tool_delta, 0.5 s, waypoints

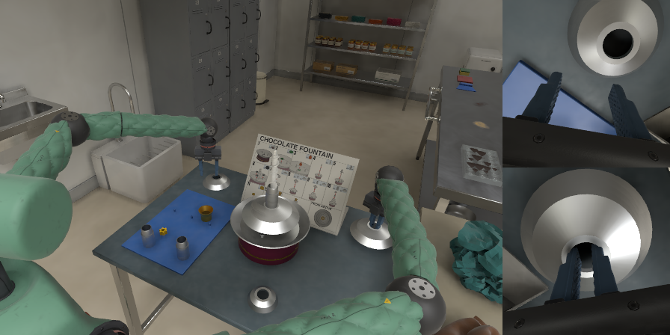R 477 814 904, 0 100 0, 65 0 -76, 14. L -164 805 1215, 1 99 -10, 100 0 5, 54. Base. Camera 885, 2 54 84, 100 -3 0

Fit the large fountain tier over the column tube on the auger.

R368520430500499500506 L500500500 B500500500
